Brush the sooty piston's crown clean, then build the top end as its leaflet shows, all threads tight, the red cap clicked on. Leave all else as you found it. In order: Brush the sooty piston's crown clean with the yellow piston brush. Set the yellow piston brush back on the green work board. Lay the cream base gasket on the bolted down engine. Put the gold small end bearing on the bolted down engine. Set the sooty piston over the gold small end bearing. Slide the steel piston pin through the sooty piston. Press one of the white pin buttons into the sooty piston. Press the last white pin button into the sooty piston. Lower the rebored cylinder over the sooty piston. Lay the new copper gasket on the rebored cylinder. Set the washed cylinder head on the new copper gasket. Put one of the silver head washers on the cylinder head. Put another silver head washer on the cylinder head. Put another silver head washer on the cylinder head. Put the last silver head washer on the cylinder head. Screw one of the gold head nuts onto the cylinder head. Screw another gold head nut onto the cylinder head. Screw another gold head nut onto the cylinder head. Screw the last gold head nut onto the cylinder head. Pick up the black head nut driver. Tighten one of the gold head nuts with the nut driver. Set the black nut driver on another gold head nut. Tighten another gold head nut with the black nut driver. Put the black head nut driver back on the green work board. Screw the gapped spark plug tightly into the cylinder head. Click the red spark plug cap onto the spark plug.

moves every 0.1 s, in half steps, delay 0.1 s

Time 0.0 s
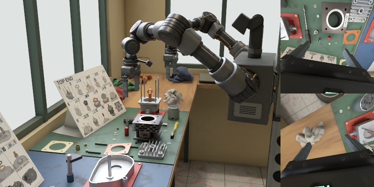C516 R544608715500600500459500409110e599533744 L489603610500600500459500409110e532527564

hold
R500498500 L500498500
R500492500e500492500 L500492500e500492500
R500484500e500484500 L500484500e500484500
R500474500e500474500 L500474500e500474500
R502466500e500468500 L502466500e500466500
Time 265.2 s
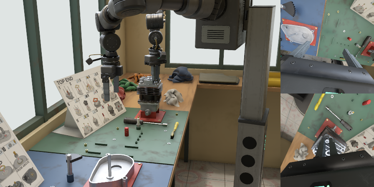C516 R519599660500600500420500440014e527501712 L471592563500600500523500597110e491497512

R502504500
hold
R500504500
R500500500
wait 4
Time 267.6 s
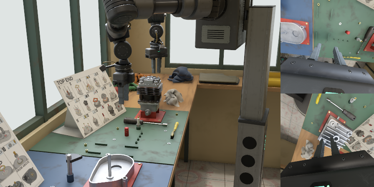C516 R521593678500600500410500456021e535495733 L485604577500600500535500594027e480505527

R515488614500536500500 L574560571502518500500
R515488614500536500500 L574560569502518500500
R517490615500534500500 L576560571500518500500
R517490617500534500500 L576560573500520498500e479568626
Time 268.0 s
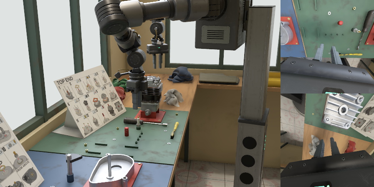C516 R523591697500600500403500475021e544494747 L497614588499600500545500589025e474514541

R517490617500534500500 L574562573500520500500
R515490616502536498500e575484565 L574560571500520500500
R515490614502536498500e576486559 L576560569500518500500
R513490610502534500500e574490553 L573558567502518500500
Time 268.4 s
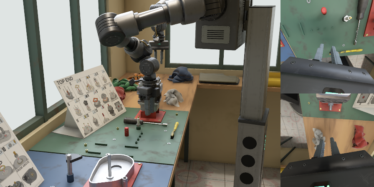C516 R527589722500600500400500501021e562491765 L513627604500600499558501582025e472531571

R514490604500532500500e571496547 L569556564502518500500
R514492590500528500500 L560550557500516500500
R511492576500522500500 L551540550500512500500
R508496551500516500500 L534528534500508500500
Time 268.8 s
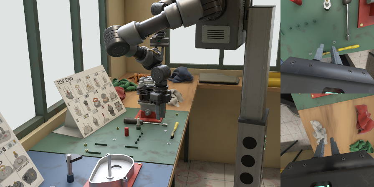C516 R529587741500600500402500521021e574491773 L525637616500600499566501575025e478543588

R504496533502510500500 L522518521
L509508507
L504502500502502500500
hold
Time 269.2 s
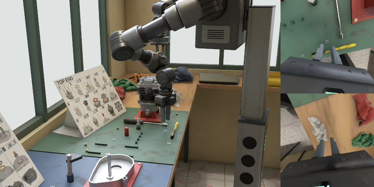C516 R530587747500600500404500527021e577491774 L529641620500600499568501573025e480545592

R500500500 L500500500
hold
hold
L500510498
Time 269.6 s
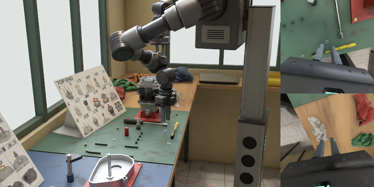C516 R530587746500600500404500527021e577491774 L529641620500600500569500573025e480546592

L500522498
L500540496
L500552496500498498500
L500554496
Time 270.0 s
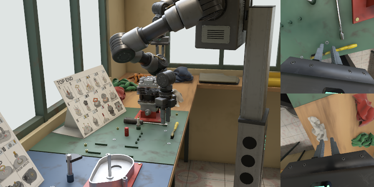C516 R530587746500600500404500527021e577491774 L529645619500600500569500573025e482550589

L500546498
L500530500
L500520500
L500510500
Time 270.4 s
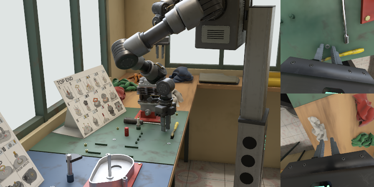C516 R530587746500600500404500527021e577491774 L529653619501600500568500573025e483554587

hold
hold
hold
L502502498500500500488
hold
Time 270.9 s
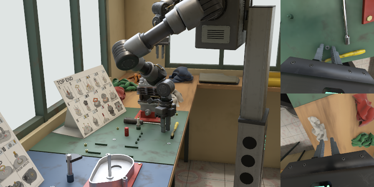C516 R530587746500600500404500527021e577491774 L529654619500600500568500573025e484554587

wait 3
L500502500
hold
hold
L500494500
L500480500e493484511
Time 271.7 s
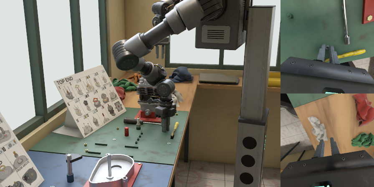C516 R530587746500600500404500527021e577491774 L529654619500600500568500573014e484554587

L500456504
R500500500 L497434512
L490414531
L480404548
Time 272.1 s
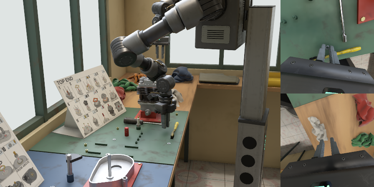C516 R530587746500600500404500527021e577491774 L529645620500600501568499573014e480547591

L477396562
L474394565
L476392566e487398563
L476394564e491392557
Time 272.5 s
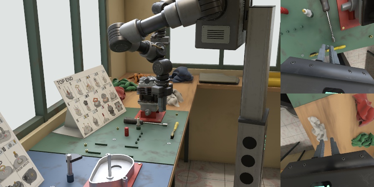C516 R530587747500600500404500527021e577491774 L525626631500600501568499573014e477530602

L476394564e497376558
L474394565e501374546
L471400575
L468410585
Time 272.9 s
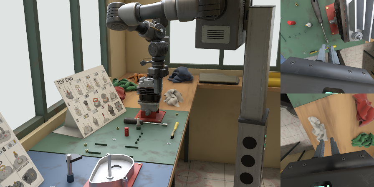C516 R530587746500600500404500527021e577491774 L520609642500600500568500573014e476513610

L465434597
L460452604
L457476612
L456488614
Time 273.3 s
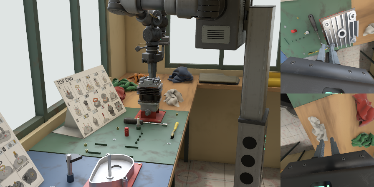C516 R530587746500600500404500527021e577491774 L514595659500600500568500573014e479500617

L462498600
L468500583
L477502558
L486502537
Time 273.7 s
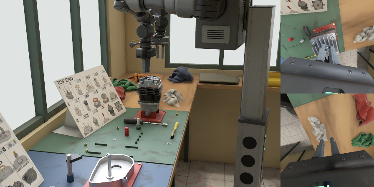C516 R530587747500600500404500527021e577491774 L506593680501600500568500573014e487499629

L492500517
hold
hold
hold
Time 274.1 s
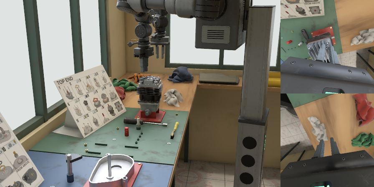C516 R530587746500600500404500527021e577491774 L505593683500600500568500573014e488499630

L500508498
L502516498
L502522498
L502524498
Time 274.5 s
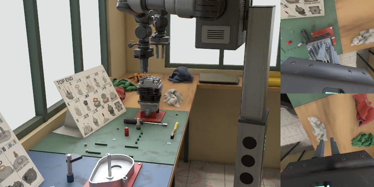C516 R530587746500600500404500527021e577491774 L505595683500600500568500573014e488500630

L502522498
L500518500
hold
hold
